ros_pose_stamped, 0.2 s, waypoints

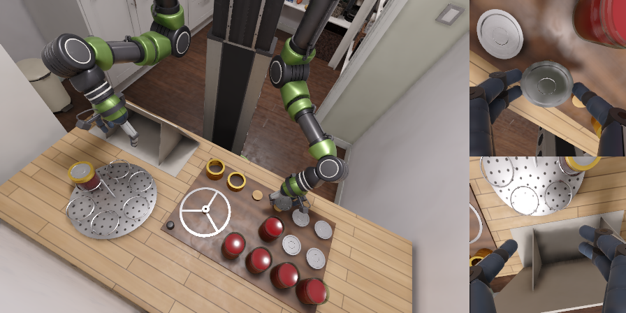R 375 -233 242, -3 -6 -100, -23 -97 7, 77, tips 0 -48 146, 12 47 147, -12 47 147. L 338 319 80, -1 2 -100, 39 -92 -2, 62, tips 0 39 146, 12 -40 147, -12 -39 147. Base. Camera 703 122 800, -56 -2 -83, -26 95 15
right_pose: {position: {x: 0.3752, y: -0.2334, z: 0.2419}, orientation: {x: 0.992, y: -0.118, z: -0.011, w: 0.032}}
right_gripper: {position: 0.0772}
right_thumb: {thumb_x: 0.0000, thumb_y: -0.0476, thumb_z: 0.1457}
right_index: {index_x: 0.0115, index_y: 0.0466, index_z: 0.1467}
right_middle: {middle_x: -0.0115, middle_y: 0.0469, middle_z: 0.1467}
left_pose: {position: {x: 0.3384, y: 0.3193, z: 0.0802}, orientation: {x: -0.980, y: -0.199, z: 0.001, w: 0.009}}
left_gripper: {position: 0.0619}
left_thumb: {thumb_x: 0.0000, thumb_y: 0.0395, thumb_z: 0.1457}
left_index: {index_x: 0.0115, index_y: -0.0397, index_z: 0.1472}
left_middle: {middle_x: -0.0115, middle_y: -0.0394, middle_z: 0.1468}
base: {forward: 0.0000, left: 0.0000, turn_left: 0.000}

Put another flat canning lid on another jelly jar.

right_pose: {position: {x: 0.3326, y: -0.1783, z: 0.2835}, orientation: {x: 0.994, y: -0.100, z: -0.028, w: 0.024}}
right_gripper: {position: 0.0775}
right_thumb: {thumb_x: 0.0000, thumb_y: -0.0483, thumb_z: 0.1457}
right_index: {index_x: 0.0115, index_y: 0.0468, index_z: 0.1466}
right_middle: {middle_x: -0.0115, middle_y: 0.0469, middle_z: 0.1466}
left_pose: {position: {x: 0.3466, y: 0.3168, z: 0.1207}, orientation: {x: -0.980, y: -0.199, z: 0.002, w: 0.008}}
left_gripper: {position: 0.0471}
left_thumb: {thumb_x: 0.0000, thumb_y: 0.0369, thumb_z: 0.1457}
left_index: {index_x: 0.0115, index_y: -0.0383, index_z: 0.1471}
left_middle: {middle_x: -0.0115, middle_y: -0.0377, middle_z: 0.1468}
base: {forward: 0.0001, left: 0.0000, turn_left: 0.000}
